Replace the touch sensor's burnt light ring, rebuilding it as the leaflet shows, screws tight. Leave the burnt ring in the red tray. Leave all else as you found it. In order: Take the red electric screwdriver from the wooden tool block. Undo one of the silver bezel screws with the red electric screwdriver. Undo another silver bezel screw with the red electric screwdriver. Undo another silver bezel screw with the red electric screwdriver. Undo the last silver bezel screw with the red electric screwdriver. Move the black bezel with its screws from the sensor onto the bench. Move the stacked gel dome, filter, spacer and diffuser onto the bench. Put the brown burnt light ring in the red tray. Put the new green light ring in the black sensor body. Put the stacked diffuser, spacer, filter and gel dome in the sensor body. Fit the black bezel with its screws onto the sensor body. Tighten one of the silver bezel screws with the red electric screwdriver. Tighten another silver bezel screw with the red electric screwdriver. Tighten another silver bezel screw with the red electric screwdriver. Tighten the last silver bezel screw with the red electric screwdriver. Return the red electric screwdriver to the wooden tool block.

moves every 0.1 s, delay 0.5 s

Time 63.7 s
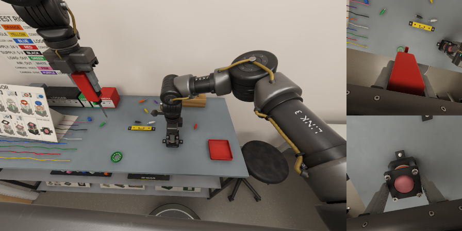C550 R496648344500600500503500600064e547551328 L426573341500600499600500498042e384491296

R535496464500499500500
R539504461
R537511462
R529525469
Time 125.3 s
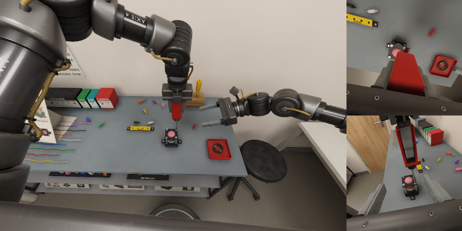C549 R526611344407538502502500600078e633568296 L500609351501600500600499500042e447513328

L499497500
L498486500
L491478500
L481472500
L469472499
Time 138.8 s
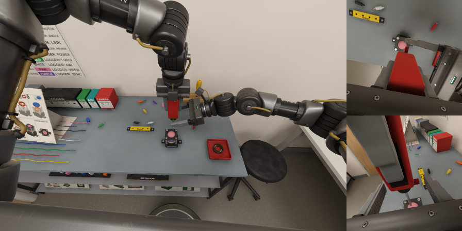C550 R495612344407538502502500600078e613575311 L496599343500600500600500497042e441505324

hold
hold
hold
R500500505e499495502
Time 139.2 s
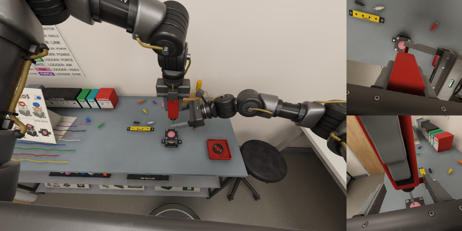C550 R495612341408538502503500600078e614576310 L496599343500600500600500497042e441505324

R503499509
R515499509
R528499504
R542499502
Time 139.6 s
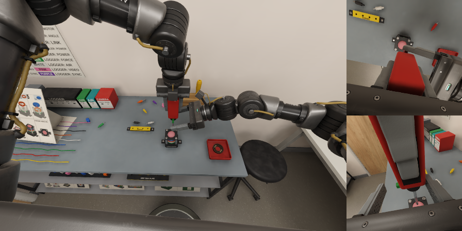C550 R494612339407538502502500600078e615576310 L496599343500600500600500498042e441505324

R551498500
R552498501
R548498501
R537499501
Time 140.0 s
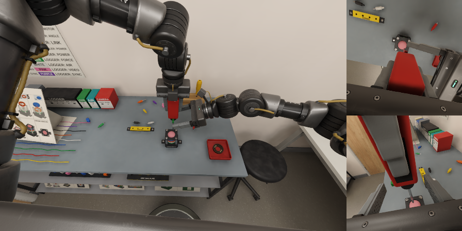C550 R500612342408538502502500600078e618574308 L496599343500600500600500498042e441505324

R526500501
R514500500
hold
hold
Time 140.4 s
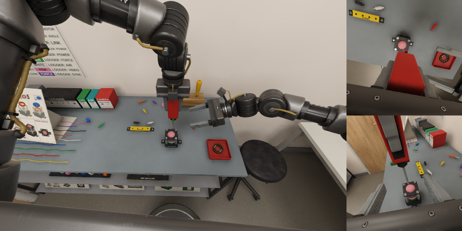C550 R519612343407538502502500600078e629571299 L496599344500600500600500497042e441505324

R499499500
hold
hold
hold
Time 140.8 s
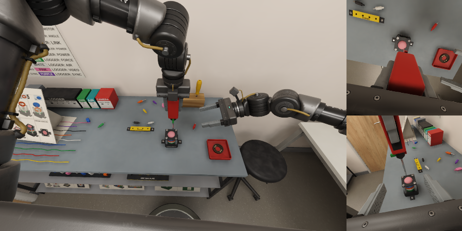C550 R526612343407538502502500600078e633569295 L496599344500600500600500498042e441505324

B500500495
B500500485
B500500474
R502500499 L502498499 B500500464
B500500455
R502500499 L502498499 B500500445
B500500437
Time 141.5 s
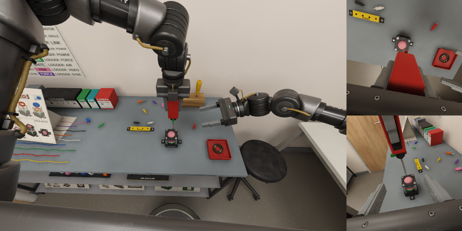C550 R526612343408538502502500600078e634569294 L496599343500600500600500498042e442505324

L501499499 B500500431
L501499499500501500500 B500500427
R501499499 B500500422
B500500418
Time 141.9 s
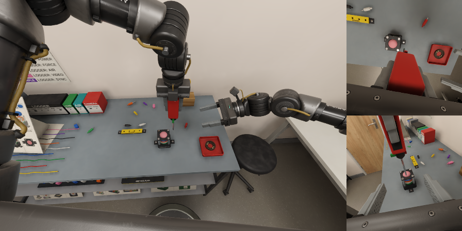C550 R526612343408538502502500600078e635569292 L496599343500600500600500498042e444505325

B500500418
R500500499 B500500419
B500500419
B500500424
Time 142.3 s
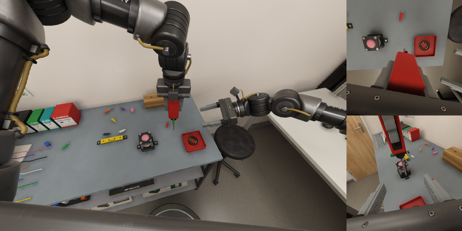C550 R526612343407538502502500600078e636569290 L497599343500600500600500497042e445505325

B500500428
B500500434
B500500439
B500500448
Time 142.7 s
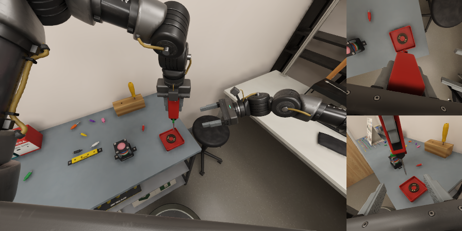C550 R526612343407538502502500600078e635569291 L497599343500600500600500497042e444505325

B500500457
R498499500 B500500468
L498499500 B500500478
B500500489
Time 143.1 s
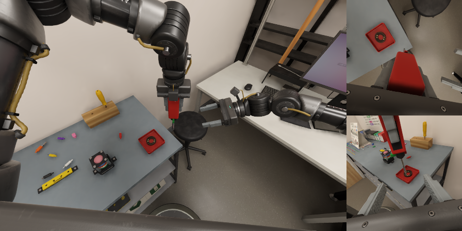C550 R526612343407538502502500600078e635569292 L497599343500600500600500497042e443505325

R498500500 L497499500500499500500
R498500500
hold
hold
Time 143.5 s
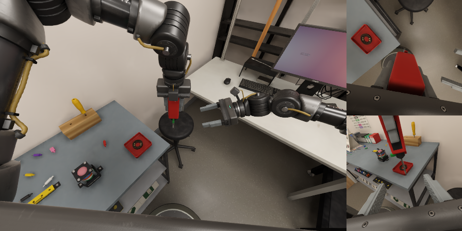C550 R526612343407538502502500600078e633569294 L496599344500600500600500497042e442505324

hold
L490499500500492500500
L477499502500482500500
L463498504500472500500
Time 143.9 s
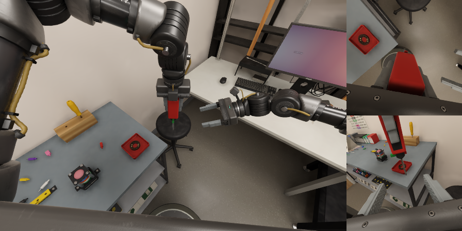C550 R526612343407538502502500600078e633569295 L496599344500600500600500498042e441505324

L454498505500465500500
L449498505500461500500
L449498505500460500500e453503497
L449498504500460500500e454502494
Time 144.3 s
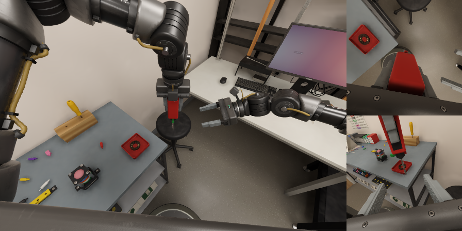C550 R526612343407538502502500600078e633569295 L494599344500600500600500504042e437505324

L450498505500460500500e455503492
L449498505500459500500e456505490
L448498505500459501500e457506489
L448498505500459501500e458506487
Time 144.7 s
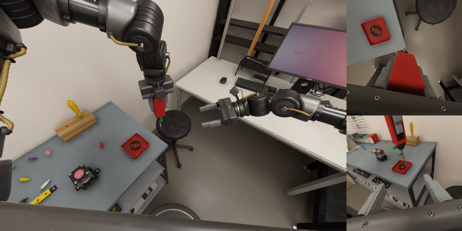C550 R526612343408538502502500600078e633569295 L477599346500600500587500549042e420507324

L449499505500460500500e461507486
L449499505500459500500e461507484
L449498505500460500500e463508483
L450497505501460500500e465508482
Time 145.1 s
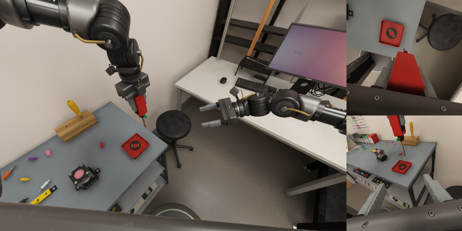C550 R526612343407538502502500600078e633569295 L456599348500600500548500588042e402509321

L449498505501459500500e467509481
L449499504500459501500e472503480
L449499505500460500500e477500480
L449498505500460500500e478501481
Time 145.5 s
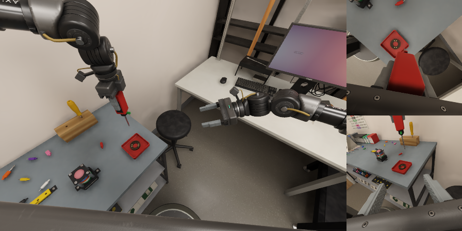C550 R526612343407538502502500600078e633569295 L436599350500600500494500600042e386512315

L450498505500460500500e478506483
L449498505500460501500e480509485
L450498505501460501500e482509486
L449498505501460501500e484509487
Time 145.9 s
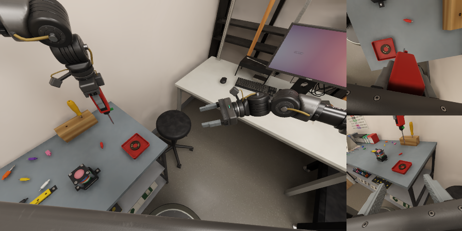C550 R526612343408538502502500600078e633569295 L416599351500600500442500582042e375514307

L450498505500460500500e486508489
L450498505500460500500e489508491
L450498505500460500500e491508494
L449498506501459501500e493508495
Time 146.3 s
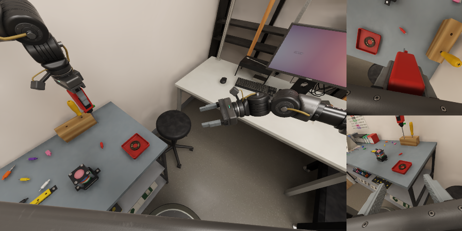C550 R526612343408538502502500600078e633569295 L396598354500600500408500540042e366517300

L449499506501459501500e496507499
L451502506500461501500e500508503
L455505505500464500500e501509506
L467512504500474501500e501510506
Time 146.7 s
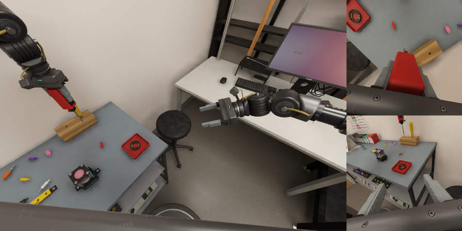C550 R526612343408538502502500600078e633569295 L376598355500600500401500486042e361521297

L481515503501485501500
L493511501501494501500
hold
L501499500500500500500
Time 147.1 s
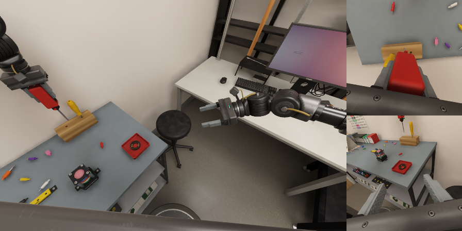C550 R526611343408538502502500600078e633569295 L356599357500600500423500436042e361524298

hold
L501499500
hold
hold
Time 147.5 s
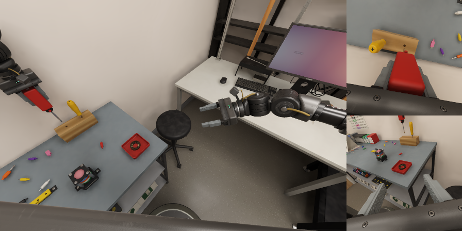C550 R526612343408538502502500600078e633569295 L349604358499600501437500422042e360527298

hold
L502498500
L502498500
hold
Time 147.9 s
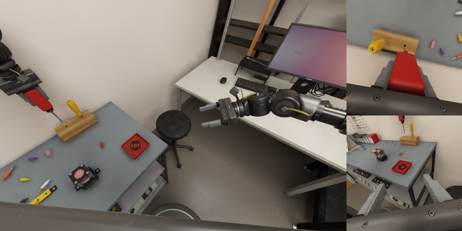C550 R526612343408538502502500600078e633569295 L349604358499600500437500422042e360527298

hold
L500506499
L500513498
L500518498
L500515499
